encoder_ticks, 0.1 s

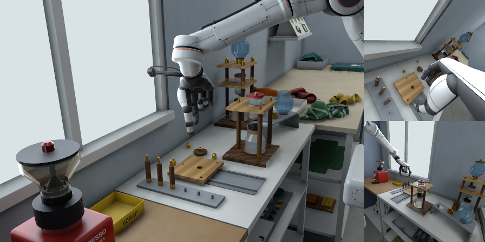R joints -27 29 84 -65 89 79, 664 160 226, -3 -3 -100, 43 -90 1, 72, tips 21 20 177, 34 113 178, 9 113 178, -15 57 94, -30 56 84. Torso joints 531. Base. Camera 121 1099 593, 50 -81 -31, -86 -51 -5
1737,2380,3001,1305,3058,2942,72,21,20,177,34,113,178,9,113,178,-15,57,94,-30,56,84,531,0,0,2048

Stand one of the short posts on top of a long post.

1711,2456,2934,1310,3053,2977,72,21,20,177,34,112,178,9,113,178,-15,57,94,-30,56,84,531,0,0,2048
